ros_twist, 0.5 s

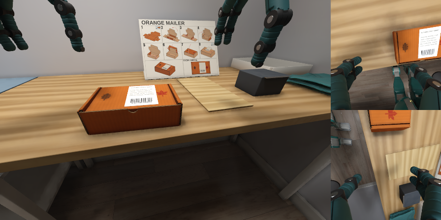R 461 -143 979, 21 -6 -98, 97 12 20, 105, tips 0 -62 145, 12 60 147, -12 61 147. L 450 226 986, -1 2 -100, -5 -100 -2, 105, tips 0 62 146, 12 -60 147, -12 -60 147. Base. Head 0 32. Camera 193 0 996, 85 0 -53, 0 -100 0

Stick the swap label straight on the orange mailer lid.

finished: true
